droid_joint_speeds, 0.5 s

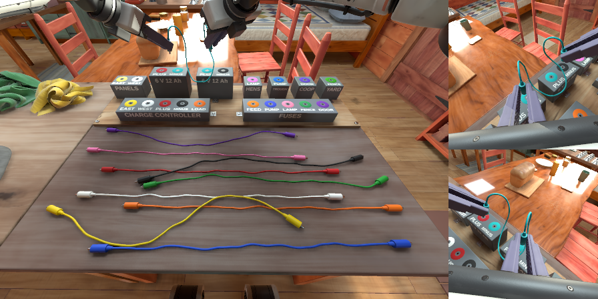R joints 113 8 -108 57 -82 41 20, 735 41 199, 68 40 -62, 54 -84 6, 13. L joints 112 36 -109 67 -68 41 -9, 739 179 190, 67 -41 -62, -56 -82 -6, 13. Torso joints 212. Base. Head 0 49. Camera 148 0 378, 66 0 -75, 0 -100 0

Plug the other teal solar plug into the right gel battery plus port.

[-0.13, -0.06, -0.20, 0.04, -0.38, -0.38, 0.57, 1.00, -0.13, 0.04, -0.11, 0.13, -0.18, -0.43, 0.31, 1.00, 0.000, 0.000, 0.000, 0.000, 0.00, 0.00]
